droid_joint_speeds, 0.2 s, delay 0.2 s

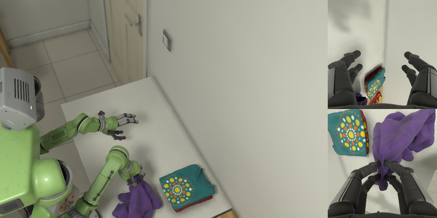R joints -25 -30 51 106 117 141 -34, 409 -81 172, 31 0 -95, -95 0 -31, 0, tips 18 -7 148, 18 8 148, -18 7 148, -18 -9 148. L joints -9 -42 33 126 151 73 -11, 467 169 210, 82 0 -58, 58 0 82, 100, tips 18 58 147, 18 -58 147, -18 -58 147, -18 58 147. Torso joints 742. Base. Camera 142 -772 1658, 29 53 -79, 90 -43 5

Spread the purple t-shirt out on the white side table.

[-0.31, -0.01, -0.08, 0.34, -0.16, -0.31, 0.32, 1.00, 0.000, 0.000, 0.000, 0.000, 0.000, 0.000, 0.000, 0.000, 0.000, 0.000, 0.000, 0.000, 0.00, 0.00, 0.00, 0.00, 0.00, 0.00, 0.00, 0.20, 0.000, 0.000, 0.000, 0.000, 0.000, 0.000, 0.000, 0.000, 0.000, 0.000, 0.000, 0.000, 0.000, 0.000, 0.000, 0.00]
